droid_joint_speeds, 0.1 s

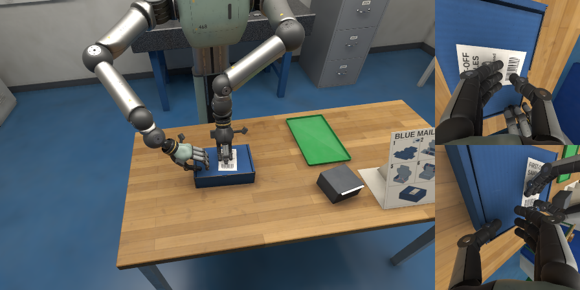R joints 75 45 -103 80 -38 24 44, 585 -153 102, 6 64 -76, 5 76 65, 22, tips 0 -19 145, 23 20 147, 0 20 147, -23 20 147. L joints 86 1 -113 81 -61 -20 -15, 568 -52 100, 35 -3 -94, 93 -8 35, 11, tips 0 12 145, 23 -16 149, 0 -16 149, -23 -17 149. Torso joints 831. Base. Camera 1212 -162 869, -69 9 -72, 17 98 -4

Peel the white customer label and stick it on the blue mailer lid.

[0.00, 0.01, 0.00, 0.01, 0.00, -0.01, 0.00, 0.75, 0.000, 0.000, 0.000, 0.000, 0.000, 0.000, 0.000, 0.000, 0.000, 0.000, 0.000, 0.000, -0.03, -0.13, -0.01, -0.47, 0.10, 0.20, -0.30, 0.90, 0.000, 0.000, 0.000, 0.000, 0.000, 0.000, 0.000, 0.010, 0.000, 0.000, 0.000, 0.000, 0.000, 0.000, 0.000, 0.00]
